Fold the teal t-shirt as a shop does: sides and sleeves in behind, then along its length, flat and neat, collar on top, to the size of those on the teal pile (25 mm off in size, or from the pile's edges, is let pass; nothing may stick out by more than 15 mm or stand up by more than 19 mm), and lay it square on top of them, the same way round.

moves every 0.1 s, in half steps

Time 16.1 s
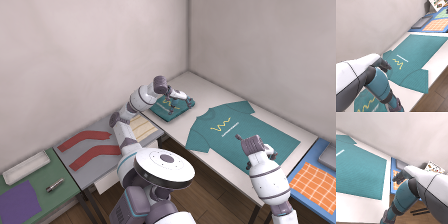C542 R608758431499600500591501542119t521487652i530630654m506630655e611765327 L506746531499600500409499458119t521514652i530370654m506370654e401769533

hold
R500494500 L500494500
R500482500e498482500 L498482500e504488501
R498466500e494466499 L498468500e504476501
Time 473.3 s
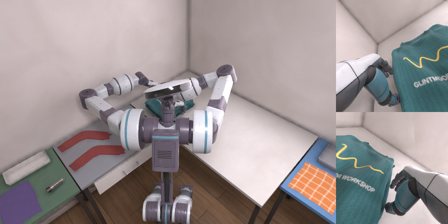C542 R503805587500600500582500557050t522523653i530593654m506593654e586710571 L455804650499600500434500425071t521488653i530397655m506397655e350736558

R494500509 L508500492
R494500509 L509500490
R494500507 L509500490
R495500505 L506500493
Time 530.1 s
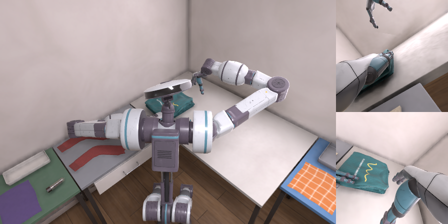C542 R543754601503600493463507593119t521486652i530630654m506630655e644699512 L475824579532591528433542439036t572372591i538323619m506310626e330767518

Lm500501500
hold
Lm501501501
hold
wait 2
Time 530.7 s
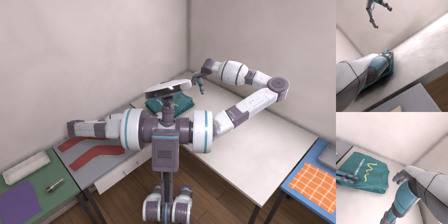C542 R543754601503600493463507593119t521486652i530630654m506630655e644699512 L475824579531591528433542439036t572372591i538323620m506310626e330767518

hold
Lm501502501
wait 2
Lm500501501
L500500500
L500496500
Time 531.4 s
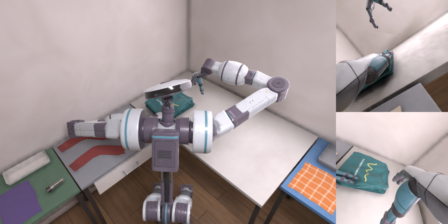C542 R543754601503600493463507593119t521486652i530630654m506630655e644699512 L475824579531591528433542439035t572372591i538323620m507311625e330767518

L500490500
L500484500m500500502e498486508
L500478500m500500501
L500474500m499500500
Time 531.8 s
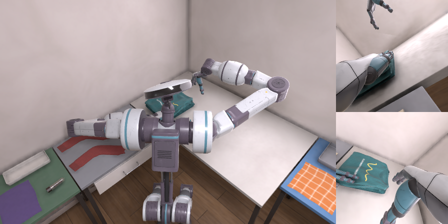C542 R543754601503600493463507593119t521486652i530630654m506630655e644699512 L475821579531591528432542439036t572372591i538323620m507310626e330765519

L499470504
L492466515m500501500
L486468523m500496495
L483478529
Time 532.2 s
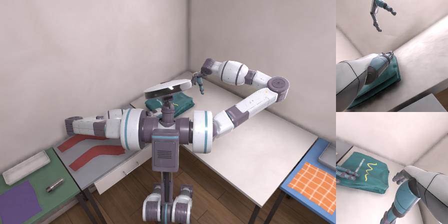C542 R543754601503600493463507593119t521486652i530630654m506630655e644699512 L474815581531591528432542439032t572372591i538323620m506316633e329761519

L482488533
L481492534m500501500
L479494536m500501500
L477496535m500496494
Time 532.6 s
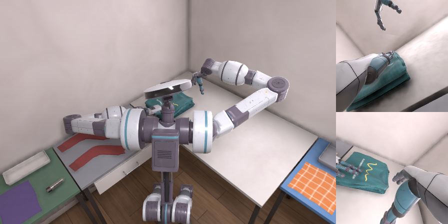C542 R543754601503600493463507593119t521486652i530630654m506630655e644699512 L470812588531591528432542439032t572372591i538323620m506318635e327757519

L476496537
L476498537
L476498539
L478498538e497480505
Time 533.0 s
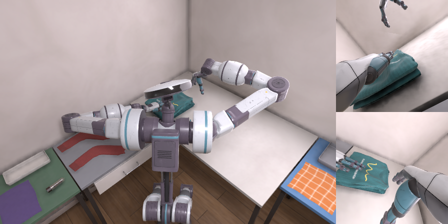C542 R543754601503600493463507593119t521486652i530630654m506630655e644699512 L465812596531591528432542439033t572372591i538323620m506315631e326753519

L478496538
L477496535m500501500
L477498535m500496495
L477498535
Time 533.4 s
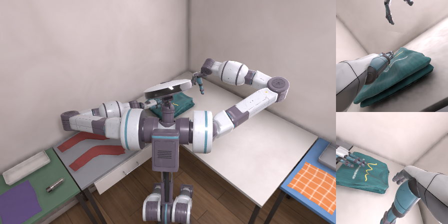C542 R543754601503600493463507593119t521486652i530630654m506630655e644699512 L460811604531591528432542439032t572372591i538323620m506317634e326750520

L479498536
L477498535
L479498534m500501500
L480500532
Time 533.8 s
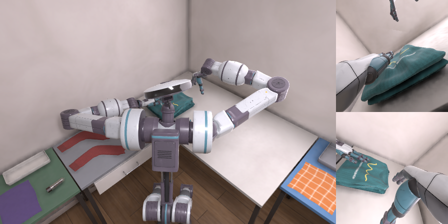C542 R543754601503600493463507593119t521486652i530630654m506630655e644699512 L456811611531591528432542439033t572372591i538323620m506315632e326747521

L483498527m500495494
L486498521
L487500517
L490500514m500501500
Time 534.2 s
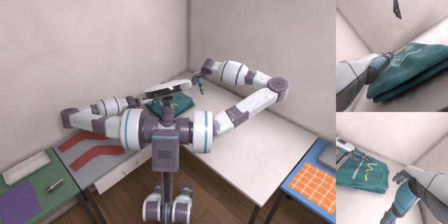C542 R543754601503600493463507593119t521486652i530630654m506630655e644699512 L452811616531591528432542439034t572372591i538323620m506313630e326746522

L496498509m500501500
L499500504m500501500
Lm500493492
hold
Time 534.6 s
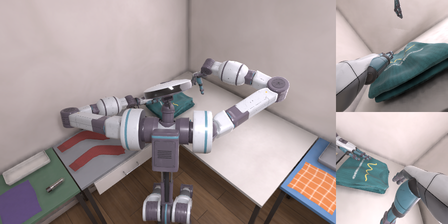C542 R543754601503600493463507593119t521486652i530630654m506630655e644699512 L452811617531591528432542440031t572372591i538323620m506318635e326745523

hold
Lm500496495
Lm500500499
hold
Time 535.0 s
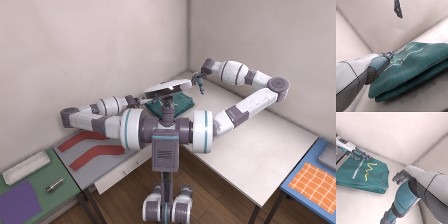C542 R543754601503600493463507593119t521486652i530630654m506630655e644699512 L452811617531591528432542439033t572372591i538323620m506315632e326745523

Lm500501500
Lm500494493
hold
hold
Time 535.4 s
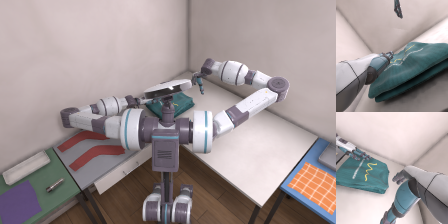C542 R543754601503600493463507593119t521486652i530630654m506630655e644699512 L452811617531591528432542439034t572372591i538323620m506313630e326745523

Lm500500499
hold
hold
Lm500494492
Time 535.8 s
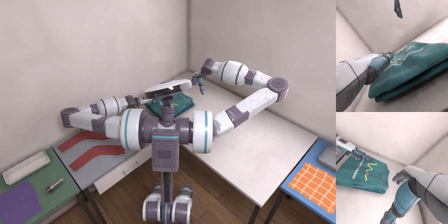C542 R543754601503600493463507593119t521486652i530630654m506630655e644699512 L452811617531591528432542439032t572372591i538323620m506317634e326745523

hold
hold
hold
Lm500501500
Lm500496495
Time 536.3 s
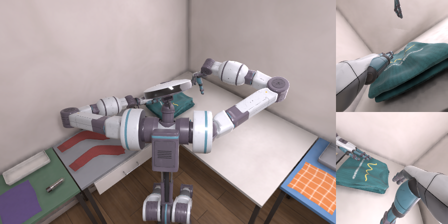C542 R543754601503600493463507593119t521486652i530630654m506630655e644699512 L452811617531591528432542439033t572372591i538323620m506315632e326745523

hold
hold
Lm500501500
Lm500501500
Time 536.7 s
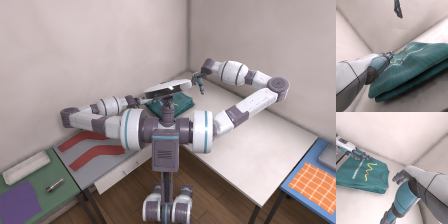C542 R543754601503600493463507593119t521486652i530630654m506630655e644699512 L452811617531591528432542439033t572372591i538323620m506315631e326745523

Lm500496494
hold
hold
hold
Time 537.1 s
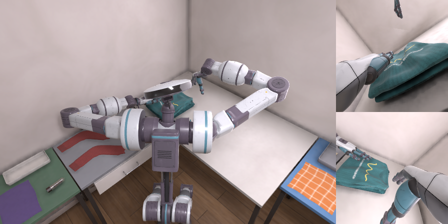C542 R543754601503600493463507593119t521486652i530630654m506630655e644699512 L452811617531591528432542439033t572372591i538323620m506314631e326745523

hold
hold
Lm500501500
Lm500496495
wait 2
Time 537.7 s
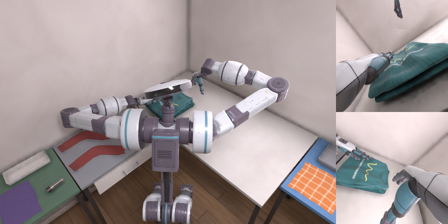C542 R543754601503600493463507593119t521486652i530630654m506630655e644699512 L452811617531591528432542439033t572372591i538323620m506314631e326745523

L500496500
L500492500m500501500
L500486500
L500480500498500501500m500495494
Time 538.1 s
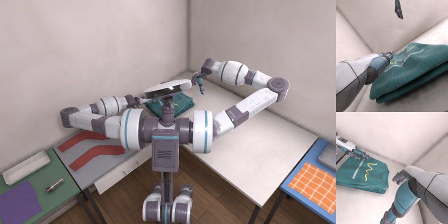C542 R543754601503600493463507593119t521486652i530630654m506630655e644699512 L452809617531591528432541439032t572372591i538323620m506318635e326745522

L500474502m500493491
L501468502497500503500e499476506
L501464502497500503500m500501500
L501460502497500505500m500496495
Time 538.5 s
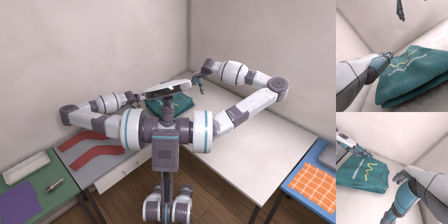C542 R543754601503600493463507593119t521486652i530630654m506630655e644699512 L452802618529592526431539439032t572372591i538323620m506317633e326741523

L501460504494500507500
L502458507494500507500
L502460509494500507500
L501460511492500506500m500501500
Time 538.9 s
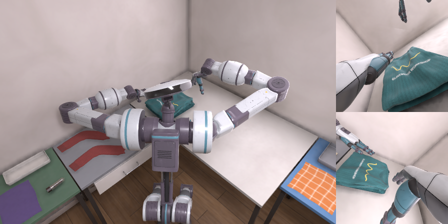C542 R543754601503600493463507593119t521486652i530630654m506630655e644699512 L452794619524595522429533437034t572372591i538323620m506314630e327737526

L503460513492500506500
L505462514494500507500m500501500
L507464514494500509500m500493492
L504464516492500508500e516482529
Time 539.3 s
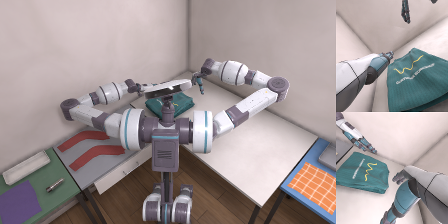C542 R543754601503600493463507593119t521486652i530630654m506630655e644699512 L453786622519597517428525436033t572372591i538323620m506316632e329735530

L506462518492500508500i500500499e514478528
L506462518492500508500m500500499
L506466516492500508500m500500499
L506466518492500508500m500501500
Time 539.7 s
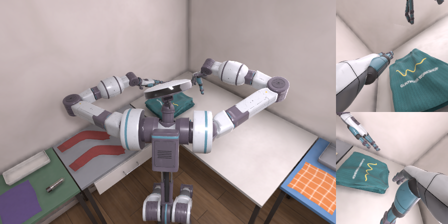C542 R543754601503600493463507593119t521486652i530630654m506630655e644699512 L454779625513598511427517434032t572372591i538323619m506317634e332731536

L506466516493500511500m500494493
L508466516493500511500
L508466516492500508500
L508468516492500508500m500496495
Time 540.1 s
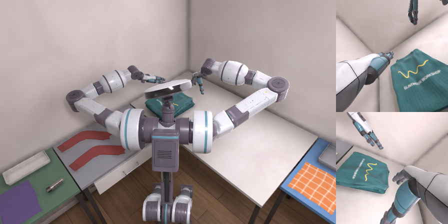C542 R543754601503600493463507593119t521486652i530630654m506630655e644699512 L455772629507600505426509434034t572372591i538323619m506313630e337728543

L506470516491500510500m500501500
L506470516491500510500e525472531
L508468516492500508500m500501500
L510470517494500509500m500493492
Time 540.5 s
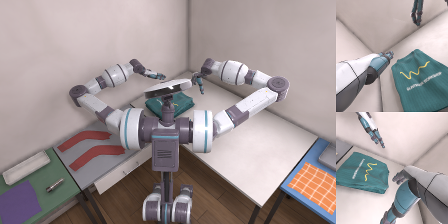C542 R543754601503600493463507593119t521486652i530630654m506630655e644698512 L456765632500600499425500434031t572372591i538323619m506318635e342723549

L508474516491500510500
L510472517491500510500
L510470517491500510500m500500499
L510472517491500510500m500500499
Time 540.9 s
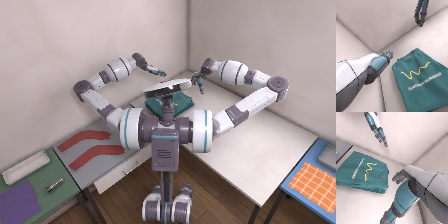C542 R543754601503600493463507593119t521486652i530630654m506630655e644698512 L458760635493600493426490434033t572372591i538323619m506315632e348719556

L510474517491500512500m500501500
L510474517491500512500m500494493
L510476517491498510500
L511480515494498509500
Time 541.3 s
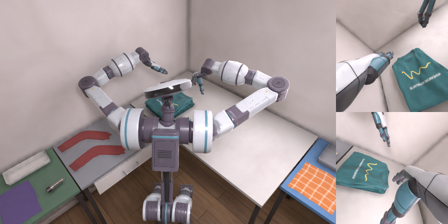C542 R543754601503600493463507593119t521486652i530630654m506630655e644698512 L459755638485598486427480434034t572372591i538323619m506313630e356715563

L509482513494500507500m500500499
L506486510494500507500
L504490507497500505500e518482511
L504492507497500503500m500494493
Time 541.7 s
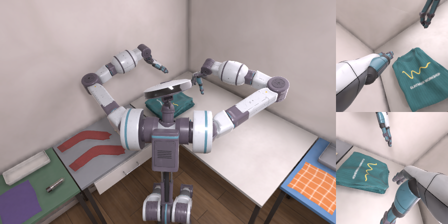C542 R543754601503600493463507593119t521486652i530630654m506630655e644699512 L460752640481597483428475435032t572372591i538323619m506317634e361711566

hold
hold
Lm500501500
Lm500501500
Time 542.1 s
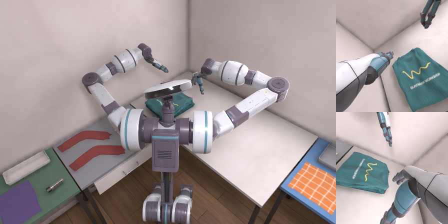C542 R543754601503600493463507593119t521486652i530630654m506630655e644699512 L461751641481597482428474435033t572372591i538323619m506316633e362710567

Lm500501500
Lm500493492
Li500500501
Lt511507504i499504507m500496495
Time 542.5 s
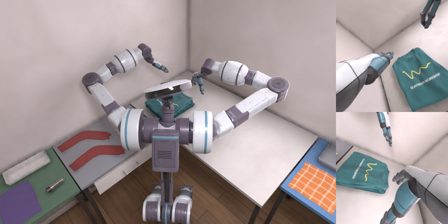C542 R543754601503600493463507593119t521486652i530630654m506630655e644699512 L461751641481597482428474435034t572373592i538323619m506314630e362710567

Lt527535522i496518518m500511508
Lt520570544i494535528m500532519
Lt481599554i494535524m500543520
Lt426607538i496522513m500537512
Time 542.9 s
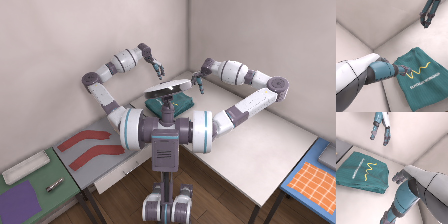C542 R543754601503600493463507593119t521486652i530630654m506630655e644699512 L461751641481597483428474435083t582459646i531359649m506353652e362710567

Lt436571517i498515507m500520505
Lt462533500m500511501
Lt487512496
Lt491505498
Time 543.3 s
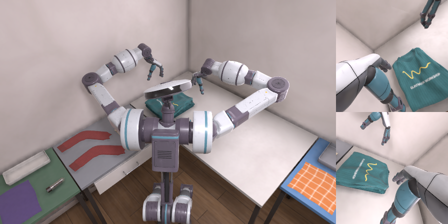C542 R543754601503600493463507593119t521486652i530630654m506630655e644699512 L461751641481597482428474435119t526511653i530370653m506369654e362710567

hold
hold
hold
hold
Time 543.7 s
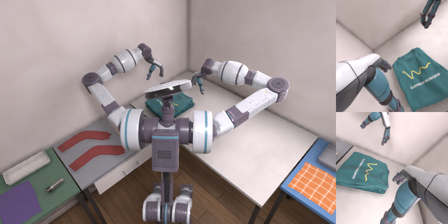C542 R543754601503600493463507593119t521486652i530630654m506630655e644699512 L461751641481597482428474435119t521513652i530370653m506369654e362710567

hold
hold
hold
hold
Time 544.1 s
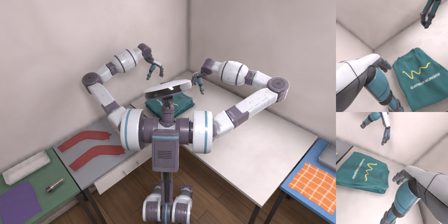C542 R543754601503600493463507593119t521486652i530630654m506630655e644699512 L461751641481597482428474435119t521514652i530370653m506369654e362710567

hold
hold
hold
hold
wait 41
done
